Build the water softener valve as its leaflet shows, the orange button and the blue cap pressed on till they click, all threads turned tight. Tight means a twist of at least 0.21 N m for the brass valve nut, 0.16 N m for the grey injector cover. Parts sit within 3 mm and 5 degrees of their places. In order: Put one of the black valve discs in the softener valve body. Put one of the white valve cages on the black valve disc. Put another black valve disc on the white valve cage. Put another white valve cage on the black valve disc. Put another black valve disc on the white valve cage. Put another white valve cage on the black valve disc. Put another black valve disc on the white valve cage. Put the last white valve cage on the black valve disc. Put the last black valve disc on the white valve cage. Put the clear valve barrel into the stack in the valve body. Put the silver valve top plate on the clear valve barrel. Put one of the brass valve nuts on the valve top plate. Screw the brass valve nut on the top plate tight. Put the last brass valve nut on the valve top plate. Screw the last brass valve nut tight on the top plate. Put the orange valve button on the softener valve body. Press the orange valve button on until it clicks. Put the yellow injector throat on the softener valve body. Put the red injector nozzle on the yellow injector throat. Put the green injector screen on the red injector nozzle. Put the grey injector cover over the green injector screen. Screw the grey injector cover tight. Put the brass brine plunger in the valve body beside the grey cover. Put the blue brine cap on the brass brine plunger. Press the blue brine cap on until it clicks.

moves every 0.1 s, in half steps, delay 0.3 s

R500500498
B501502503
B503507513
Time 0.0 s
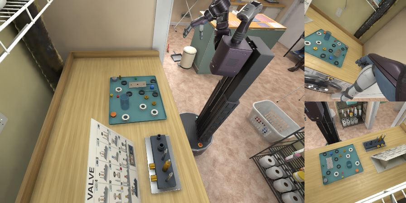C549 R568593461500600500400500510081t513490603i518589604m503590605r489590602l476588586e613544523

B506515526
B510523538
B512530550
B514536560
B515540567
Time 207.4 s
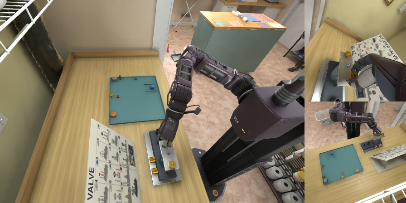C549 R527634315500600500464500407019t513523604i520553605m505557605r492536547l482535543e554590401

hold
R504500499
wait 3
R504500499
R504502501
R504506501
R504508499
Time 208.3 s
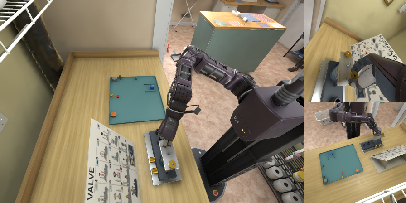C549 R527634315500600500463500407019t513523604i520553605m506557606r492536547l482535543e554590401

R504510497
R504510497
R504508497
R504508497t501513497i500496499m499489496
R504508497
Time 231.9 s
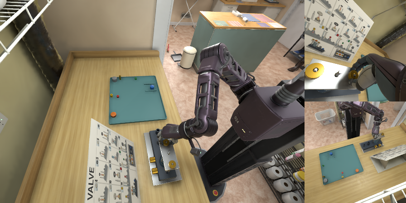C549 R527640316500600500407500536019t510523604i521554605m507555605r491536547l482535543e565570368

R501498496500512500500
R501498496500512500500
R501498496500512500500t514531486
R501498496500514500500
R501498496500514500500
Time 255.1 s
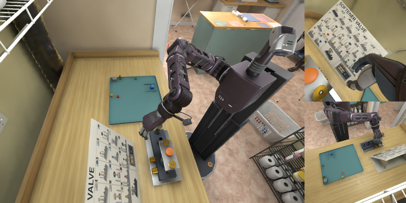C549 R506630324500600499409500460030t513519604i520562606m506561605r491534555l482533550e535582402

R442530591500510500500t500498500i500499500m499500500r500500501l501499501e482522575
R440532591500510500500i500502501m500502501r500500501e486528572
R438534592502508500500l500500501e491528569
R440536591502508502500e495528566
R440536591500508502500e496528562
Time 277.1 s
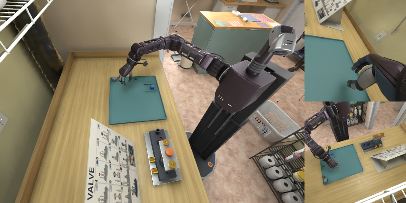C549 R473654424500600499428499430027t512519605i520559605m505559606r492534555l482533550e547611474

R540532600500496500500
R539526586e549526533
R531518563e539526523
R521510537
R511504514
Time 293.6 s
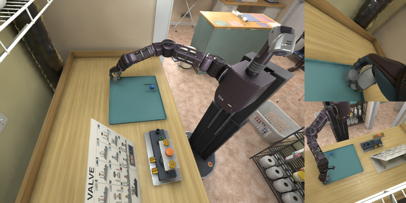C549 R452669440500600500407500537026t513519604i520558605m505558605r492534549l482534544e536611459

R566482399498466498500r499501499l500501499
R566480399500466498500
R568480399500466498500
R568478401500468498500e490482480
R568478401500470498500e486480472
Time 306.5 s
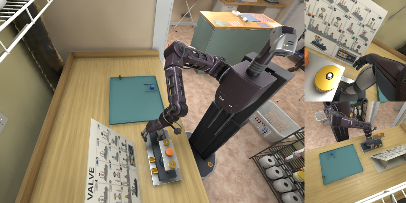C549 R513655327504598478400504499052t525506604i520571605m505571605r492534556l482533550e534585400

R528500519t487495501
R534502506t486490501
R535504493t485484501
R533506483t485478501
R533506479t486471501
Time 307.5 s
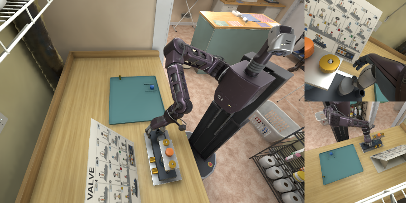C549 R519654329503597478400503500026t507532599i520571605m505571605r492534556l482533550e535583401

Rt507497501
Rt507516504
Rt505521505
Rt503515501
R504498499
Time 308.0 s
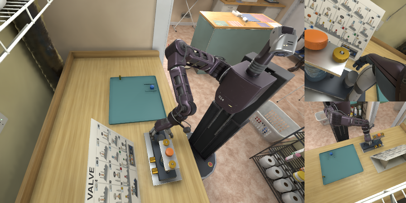C549 R523656329505598479400504499065t510493603i520571605m505570605r492534556l482533550e535584400

R504498499502500500500i500496500m500496500
R506500497513500502500t500505500e512490479
R507500496524498506500t500502500i499499500m500499500
R509500494528498509500t500509500i499497500m500497499r500500499l500500499
R511500494528494507500t500503500i500499500m500499500r500499500l501500500
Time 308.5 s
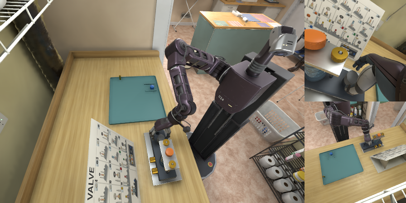C549 R523656329504598482400504499047t512508604i520568605m505568605r492534556l482533550e536583398

R507502496517468505500t501508499i500495499m500495499r500500499l500500499
R504502499507436503500t500499500i501500500m500500501r500500501l500500501e487496537
R500500502500420500500m500501500
R503498504500418500500i500502501
R502498502500418500500m500501500
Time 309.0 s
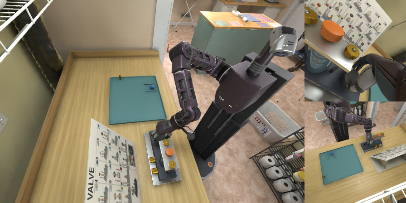C549 R524656328500600500403500476036t513516604i520564605m505564605r492534555l482533549e538582395

R504498497500422500500e473526562
R502498498498450500500
R502500500498480500500
hold
Rt500505500i500495500m500495500
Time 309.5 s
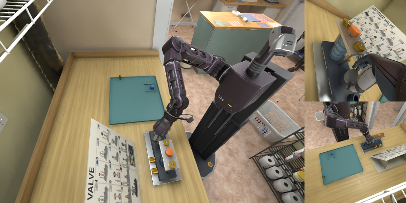C549 R524656329500600500437500422041t512513604i520566606m505567605r492534556l482533550e532586410

hold
Ri500494500m500495500
Rt500504500i500494500m500495500
Rt500499500i500494500m500495500
Ri500498500m500495500
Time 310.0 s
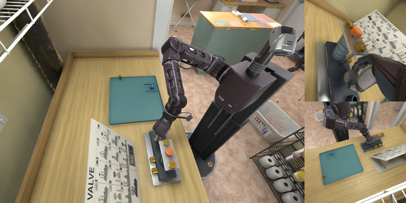C549 R524656329500600500439500421032t513517604i520562606m505562605r492534556l482533550e532586410

Rt500505499i500496499m500498499r500500499
Rt501516497i499493498m500495498r500500498l501500498
Rt502524494i499489497m500492497r500500497
Rt502525493i498488496m499490496
Ri498486496m499489496r500500498l501500498
Rt502517496i498489498m500492498r500500498l501500498
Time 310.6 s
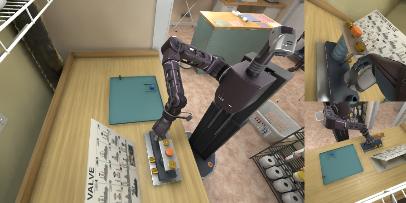C549 R524656329500600500438500421028t512518604i520558606m505558605r492534555l482533550e532586410

Rr500500498
Rr500500498l500500498
Ri499490497m500492497r500500498l500500498
hold
Rr500500498l500500498
hold
R504500501
Rt503518495r500501499l500501499
hold
Rt503520495i498488497m499491497r500501499
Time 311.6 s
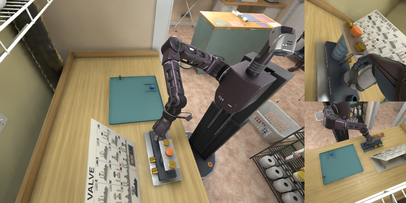C549 R524656329500600499438500421027t513519604i520558606m506558605r492534548l482533543e532586410

Rt503522493i498487496m499490496l500501499
R504500499500508500500t503524493i498486496m499488496r499501499
R504500499500522500500t503520494i498487496m500490496
R504500499502532500500t503518495i498489497m500492497l500501500
R504500499502536500500t505520494i498488496m500490496r500501499
R504500499500532502500t506523493i498487496m499488496
R502498500500522502500t507524492
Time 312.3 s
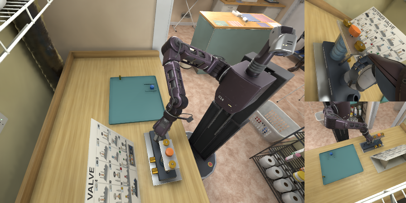C549 R524656329500600500429500430027t511519604i520558605m505559605r491535547l482535543e532586408

R502498502500516500500
R502498502500514500500
R502500500500512500500
R502498500500512500500
R502498500500514500500t509524492m500487495
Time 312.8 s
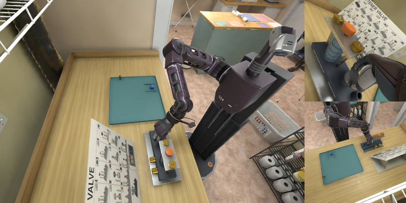C549 R524656329500600500417500445026t510520604i521557605m505559605r491536547l482535543e533585404

R502500500500514500500
R502498502500512500500
R502498502500512500500
R502498500500500500500t510524492
hold
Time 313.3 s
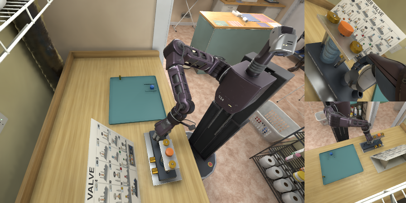C549 R524656329500600500411500454026t510519604i521557605m506559605r491536547l482535543e534585402

hold
Rt511524492m498487495
hold
hold
Rt505512498i499494499m500494499
Rt499500500i500501500m501500500
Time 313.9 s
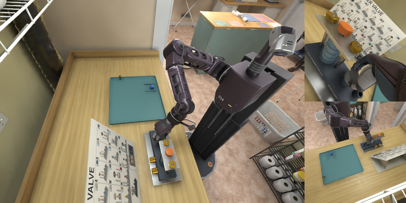C549 R524656329500600500412500453026t511519604i521557605m506559605r491536547l482535543e534586402

Rt499498500i500503500m501503500
Rt499496500i500504500m500504500
Rt500492500i500509500m500509500r500499502l500499502
Rt501493500i499508500m499506500r500499503l500499503
Rt502496500r500497504l501498505
Rt502500500i499502500r500499505l500499503
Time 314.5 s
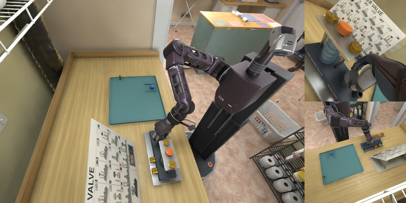C549 R524656329500600500411500454033t511516604i521560605m506562605r491536547l482535543e534585402

R504498499t501501500l500500503
R504496499r500500503l500500501
R502484502l501500501
R501468504t500501500i500499500m500499500r500500502l501499502
R485466519t500505500i500495500m500495500
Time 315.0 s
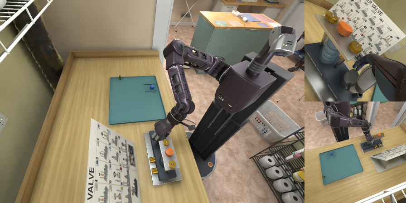C549 R524656329500600500411500454044t512511604i520567605m505567605r492534553l481534548e534585402

R464474544
R446484568500498500500t500505500i500495500m500495500e489496578
R437486582t500504500i500495500m500495500e491500589
R433488586500498500500t500504500i500495500m500495500e494506595
R435490586t500504500e493526597
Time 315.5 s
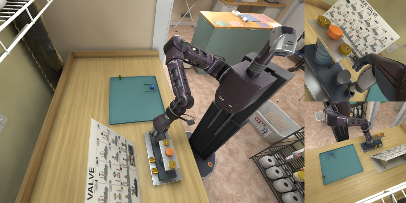C549 R519650335500600500411500454035t513515604i520563605m505563605r492534555l482533550e533583413

R436490588500498502500e497536596
R438494590t501510498i500494499m500495499r500500499l500500499
R438496592t500504499i500497499m500498499r500501500l500501500
R440498591t500499500i500501500m500501500r500500501l500500501
R443500593r500500501l500500501e514540573
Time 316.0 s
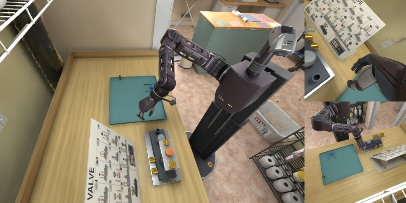C549 R501647358500600499412500452025t513520604i520558605m505558605r492534555l482533550e532589438

R445500592502502500500
R445504594
R447506596
R450508597500504502500
R452508597
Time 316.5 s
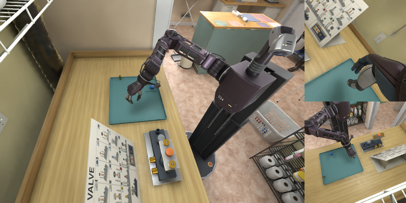C549 R486647383500600499412500452024t513521604i520558605m505558605r492534556l482533550e536598456

R452512597502504500500
R454514597502504500500e518516529
R456516600500506502500e518514527
R459516602500506502500
R463520601500506500500
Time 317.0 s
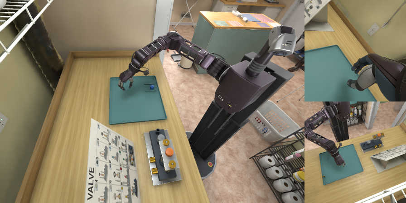C549 R472650408501600500411500455024t513521604i520558605m505558605r492534556l482533550e542605467

R463520601502508500500
R465522601502508502500
R468522598502506502500
R475518582500506502500
R482512563
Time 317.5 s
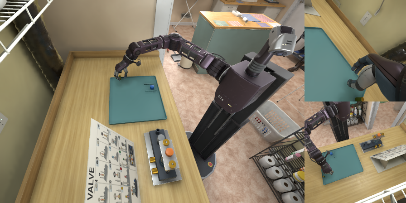C549 R462655435500600500408500460024t513521604i520558605m505558605r492534556l482533550e544609471

R489506537
R496502513502502500500
R502498500
hold
hold
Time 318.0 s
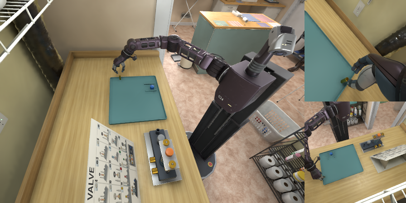C549 R456659453499600500407499463024t513521604i520558605m505558605r492534556l482533550e543611470

R502514500
R502538498t500501500i500499500m500499500
R504548497t500503500
R504542497t500508499i500497499m500497499r500500498l500500498
R504526499t500502500i500499500m500499500r500500499l500500499
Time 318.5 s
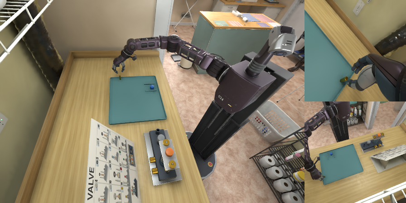C549 R456661453500600500407500464024t513521604i520558605m505558605r492534556l482533550e543612470

Rt500505499i500497499m500497499r500500498l501500499
R504500497t500500501i500500501m500499500r500500501l501500501
Rt500498501m500500501
Rt500502501i500497501m500497501l500500501
Rt500504500i500495500m500496501
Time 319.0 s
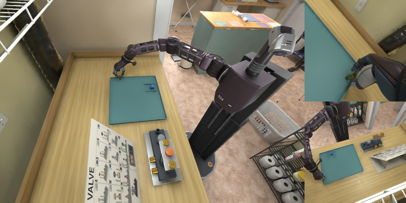C549 R456669453500600500407500464016t513526604i520555605m505555604r492534554l482533549e543614469

Rt500506500i500494500m500495500
R502498500t500506500i500494500m500494500
Rt500505500i500494500m500494500
Rt500500499i500493500m500499500
Rt500504499i500497499m500498499
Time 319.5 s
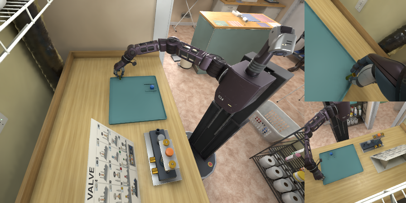C549 R456669453500600500407500464008t513530605i520550606m505550606r492534556l482533550e543614469

Rt501510497i499497498m500496498r500500499l500500499
Rt501513496i499497497m500494497r500500497l501500498
Rt501509497i499499498m500496498
Ri499498499l501500498
Rt500507498i499497499r500500498l500500498
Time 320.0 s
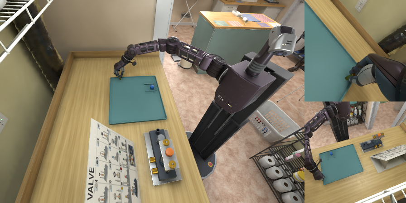C549 R456669453500600500407500464004t513531605i520546606m505549606r492534555l482533549e543614469

Rm499495498r500500498l500500498
hold
Rr500500498l500501498
Rr500501498
R504498497i499496499
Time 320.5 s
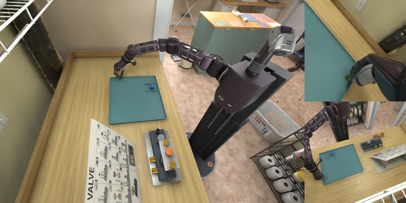C549 R456669453500600500407500464004t513531605i520547606m505549606r492534551l482533546e543614469

Rt500508498m500495498l500501499
Rt500508497r500501499
R502498498m500494497
Ri499496498l500500499
Rr499501499
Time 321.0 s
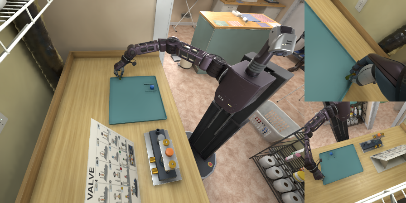C549 R456669452500600500407500464004t513531605i520547606m505549606r492535549l482534545e543614469

R505494495500498500500t500509497
R505486485e502490498
R508480468500496500500r500500499e500486498
R516478436500494500500t500510497
R525480411500492500500l500501499
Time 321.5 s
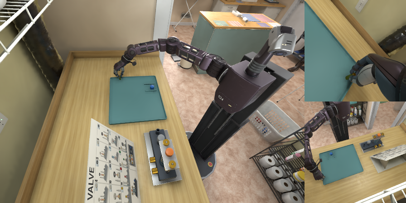C549 R456668451500600500407500463004t513531604i520547605m505549605r491536548l482534544e542613469

R536478401500490500500
R544476400500488500500
R548476403500488500500
R553476406498488500500
R562476408498486500500
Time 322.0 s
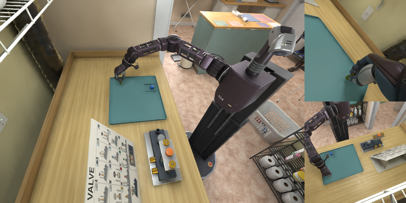C549 R462663430500600500410500456004t513532604i520547605m505549605r491536547l481535543e543610469

R566478412500486500500
R571480415500486500500
R576482418500486498500
R579490423500486498500
R574498430500488500500e494490491
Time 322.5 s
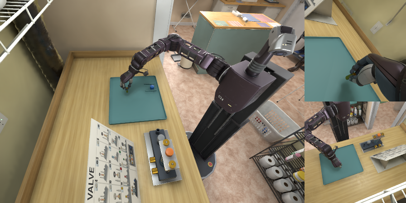C549 R478657407499600500416499446004t513532604i520547605m505549605r491536547l481535543e543608469

R558504444498490500500e494490491
R537506462
R519506482500496498500
R509502494
hold
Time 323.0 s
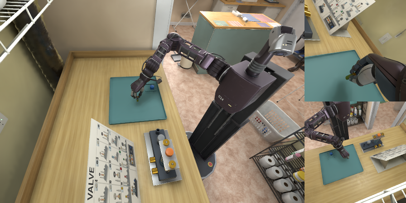C549 R493657391499600500421499438004t513532604i520547605m505549605r491536547l481535543e541606466

hold
B500500499
B500500490
B499499475
B499499458
R502498502 B499498444
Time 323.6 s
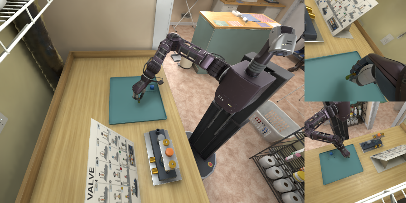C549 R494657391500600500422500438004t513532604i520547605m505549605r491536547l481535543e542606467

B498498435
B498498431
B498498430
B499498434
B498498444
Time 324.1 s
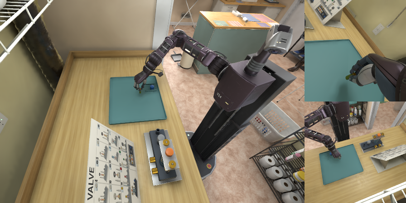C549 R496658419500600500412500453004t513532604i520547605m505549605r491536547l481535543e558606486

B499499459
B499499475
Rt499509497
hold
hold
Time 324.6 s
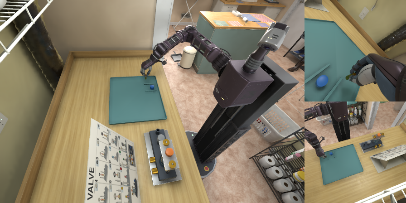C549 R504657448500600500404500472004t513532604i520547605m505549605r491536547l481535543e576606501

hold
hold
R508496468500498500500
R514494434500496500500
R516494403500496500500
